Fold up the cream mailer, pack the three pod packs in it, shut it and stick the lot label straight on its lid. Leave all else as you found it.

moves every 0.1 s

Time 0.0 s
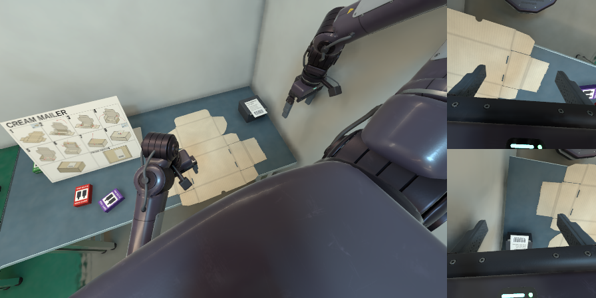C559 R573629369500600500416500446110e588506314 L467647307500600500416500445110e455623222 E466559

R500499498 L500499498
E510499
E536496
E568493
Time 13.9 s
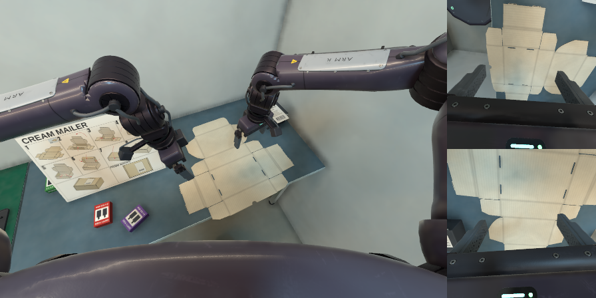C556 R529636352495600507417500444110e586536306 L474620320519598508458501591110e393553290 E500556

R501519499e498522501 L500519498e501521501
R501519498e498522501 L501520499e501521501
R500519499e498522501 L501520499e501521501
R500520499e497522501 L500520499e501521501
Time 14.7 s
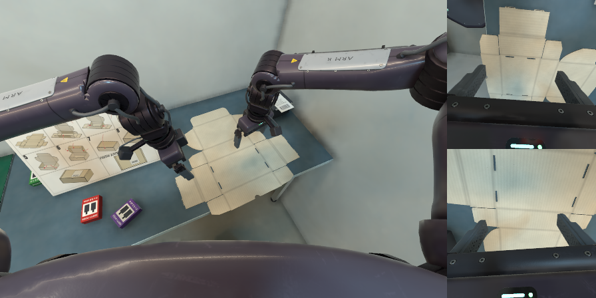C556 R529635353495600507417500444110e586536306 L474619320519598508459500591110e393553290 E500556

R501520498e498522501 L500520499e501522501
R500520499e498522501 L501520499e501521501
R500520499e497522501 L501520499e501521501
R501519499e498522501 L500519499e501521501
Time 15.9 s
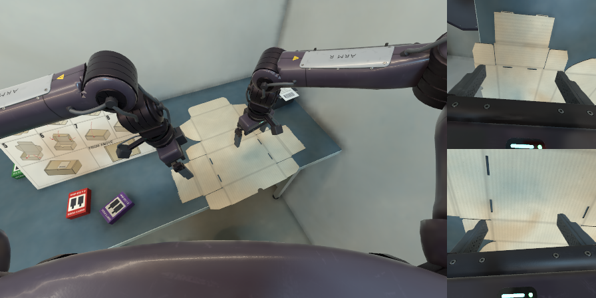C556 R529634353495600507417500444110e587535305 L474618320519598508459500591110e393552291 E500556

R500512499 L509503497500500500460e506498506
R500530500 L520507493500500500460e512491514
R501537500 L534512490e524482522
R502534500 L546516487e539479530
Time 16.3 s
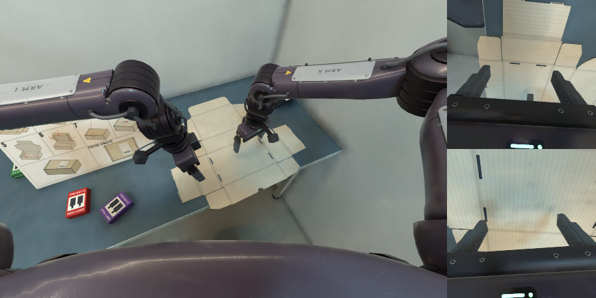C556 R529645353495600507417500444110e585540307 L486621317519598508458501591089e399547296 E500556

R502526499 L552518485500500500460e547486532
R500517499 L553518484501500500460e552499530
R500514498 L552519483501500500460e554510526
R500511499 L552519483500500499460e555514520
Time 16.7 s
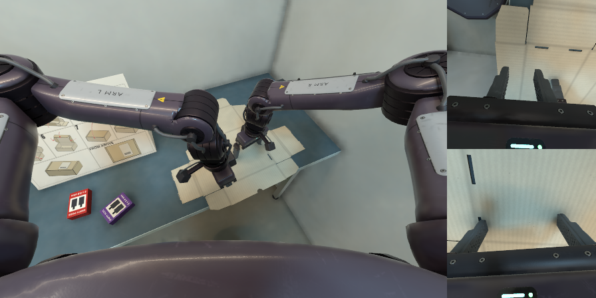C556 R529655353495600507417500444110e583547309 L509632310518598509458500591032e422547309 E500556

R500510498 L552520483500500499461e555515515
L551520485e554514510
L543523489e546517504
L532528491e536520500
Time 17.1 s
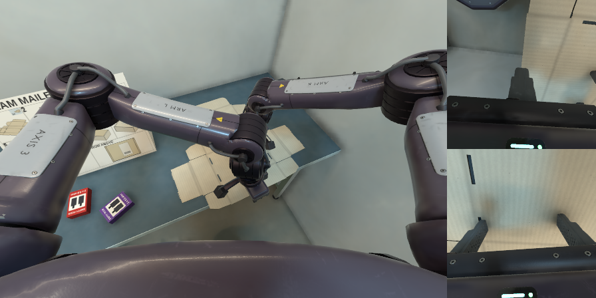C556 R528654354495600507417500444110e582547309 L529641305519598509458500591000e445553315 E500556

L519527495
R500510498 L506522498
L499513500
hold
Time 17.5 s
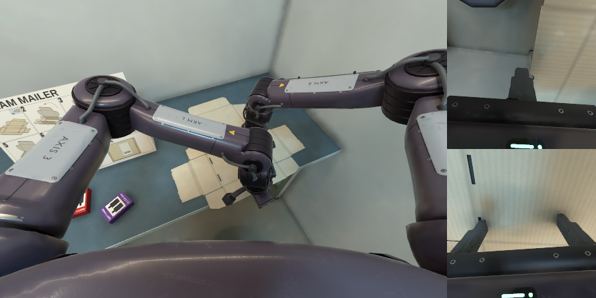C556 R529653354495600507417500444110e582546310 L532649304519598509458500591000e451559314 E500556

L499500500500500500500
hold
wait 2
L499500501
L499500502
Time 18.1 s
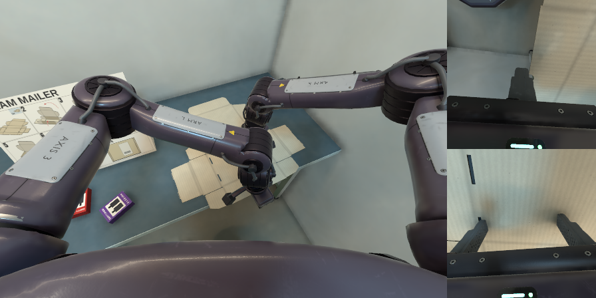C556 R529653354495600507417500444110e582546310 L532649304519598509458500591000e451559314 E500556

hold
hold
L499507501
L499514501
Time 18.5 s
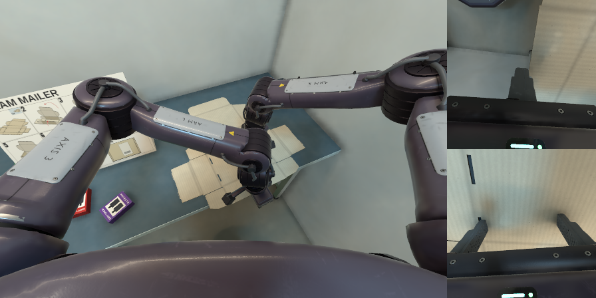C556 R529653354495600507417500444110e582546310 L532651304519598509458500591000e451559314 E500556

L499512501
L499507501
L498503503
L496500506
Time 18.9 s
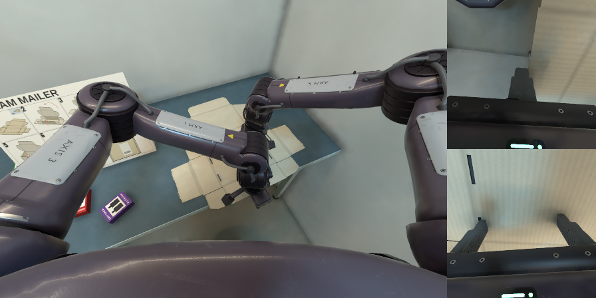C556 R529653354495600507417500444110e582546310 L532654305519598509458500591000e451562314 E500556

L497497505
L497493505
L497488505
L497484507
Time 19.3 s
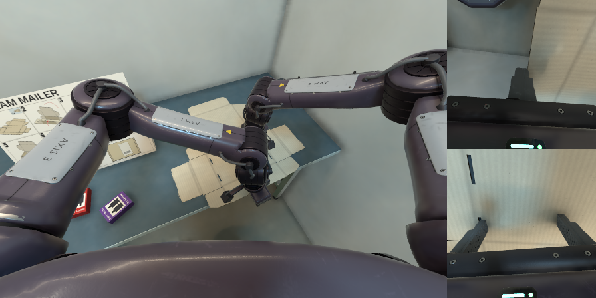C556 R528653354495600507417500444109e582546310 L531651306519598508459501591000e450560314 E500556

L495478510e494483502
L493474515
L490475522
L487479527
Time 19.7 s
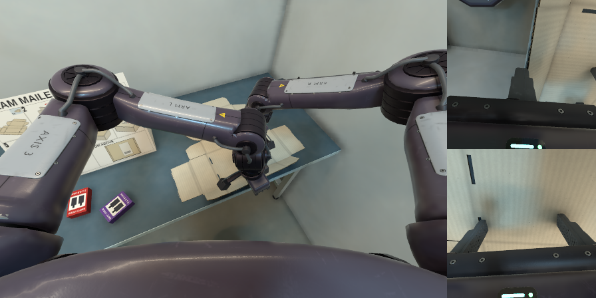C556 R529654355495600508417500444109e582547310 L529641312519598507459501591000e446554315 E500556

L485485531
L484492532
L483500527501500501500
L482504519500500502500
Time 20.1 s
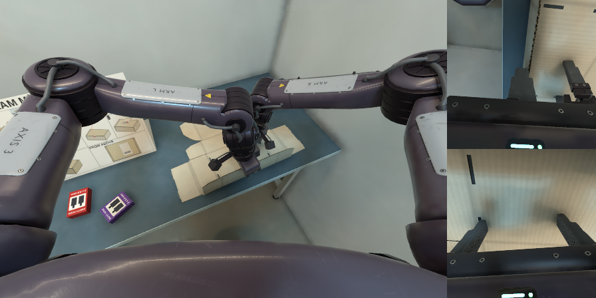C556 R529654354495600507417500444109e582547310 L523637323519598508459501591000e440551314 E500556

L482507514
R500510498500500500500 L480509511500500503500
L481510508499500503500
L487507507
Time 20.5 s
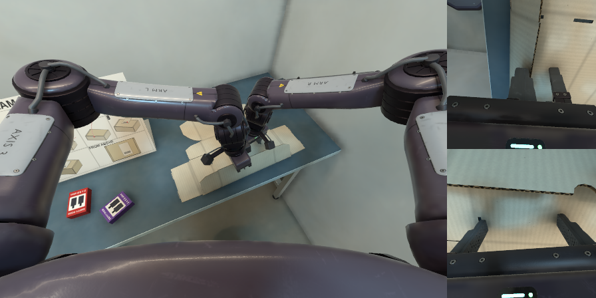C556 R529654354495600507417500444109e582547310 L517640328517598507459500591000e436551314 E500556

L492505503
hold
hold
hold
Re499505501 L500495497502499504540e512491502
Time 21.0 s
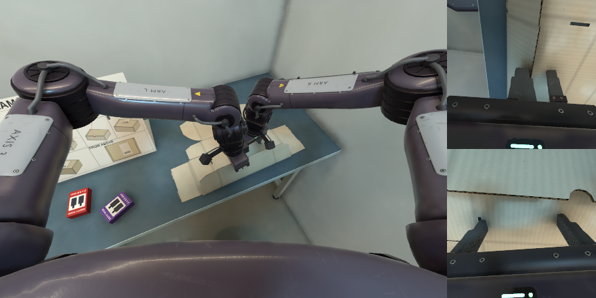C556 R529654354495600507417500444109e582547310 L516641328517598508459500591000e435552314 E500556

L503488492505499508540e525484503
L509483486509499512540e541474502
R500508498 L513483480513498516540e563463496
R500501498 L517490475516498518540e582462485
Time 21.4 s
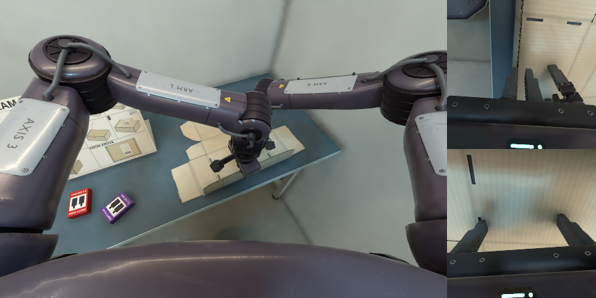C556 R529654354495600507417500444109e583547309 L520635322499598521458481589018e454540313 E500556

R500492498 L517499474517498517527e586475475
R499483499 L509508485512499511500e555493481
R498478499 L499515498
R497485499 L493519506
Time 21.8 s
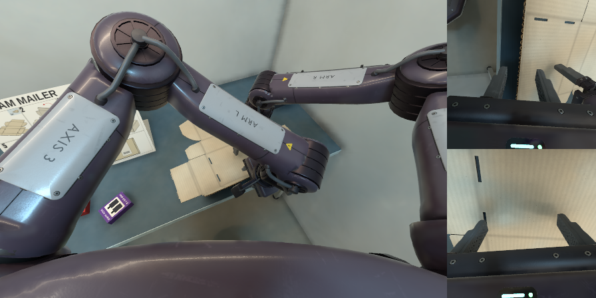C556 R528647353495600507417500444110e583543308 L523637315482591537462459583045e476535306 E500556

L493520508
L497513504
hold
R500499498 L501500498
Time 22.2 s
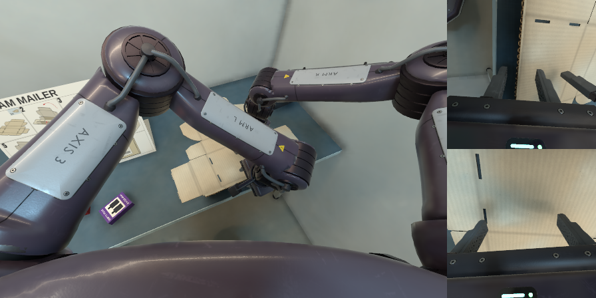C556 R529646353495600507417500444110e584542307 L523643317483591537462460583045e477538306 E500556

hold
hold
hold
hold
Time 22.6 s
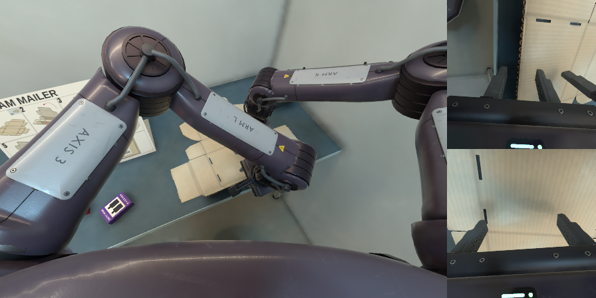C556 R528646353495600507417500444110e584542308 L523643317483591537462460583045e477538306 E500556

R498500500 L499500498
hold
hold
L498499499501500500460
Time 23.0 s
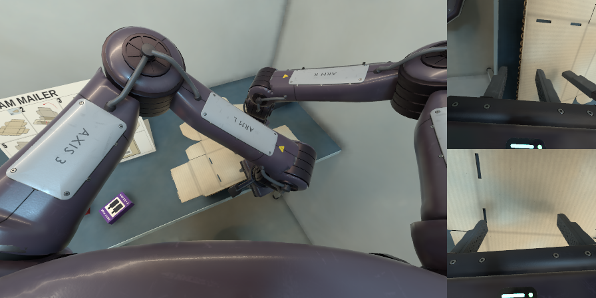C556 R528646353495600507417500444110e583542308 L523643317483591537462460583045e477538306 E500556

L499499499501500500460
L499500499500500500460
hold
L499500500500500500461
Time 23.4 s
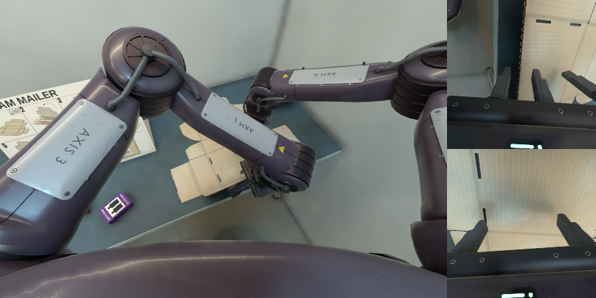C556 R528646353495600507417500444110e583542308 L522643317483591537462459583025e477538306 E500556

hold
L499499499
hold
hold
